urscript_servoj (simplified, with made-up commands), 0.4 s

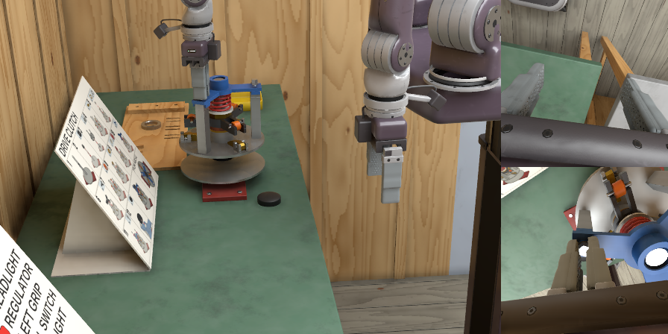R joints 0 37 24 79 1 40 -162, 511 -185 241, -1 0 -100, -31 -95 0, 12. L joints 40 11 26 136 -1 6 -39, 230 330 250, 0 0 -100, 0 100 0, 94. Torso joints 835. Base. Camera 537 1544 856, -7 -90 -42, -100 9 -3
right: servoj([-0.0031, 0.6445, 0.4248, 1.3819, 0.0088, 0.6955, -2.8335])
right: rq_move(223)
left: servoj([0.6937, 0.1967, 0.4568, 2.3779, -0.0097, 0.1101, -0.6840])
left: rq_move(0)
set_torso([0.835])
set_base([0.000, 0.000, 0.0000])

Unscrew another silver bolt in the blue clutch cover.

right: servoj([-0.0021, 0.6476, 0.4226, 1.3780, 0.0067, 0.7005, -2.8792])
right: rq_move(255)
left: servoj([0.6928, 0.1966, 0.4568, 2.3779, -0.0106, 0.1101, -0.6824])
set_base([0.000, 0.000, 0.0001])
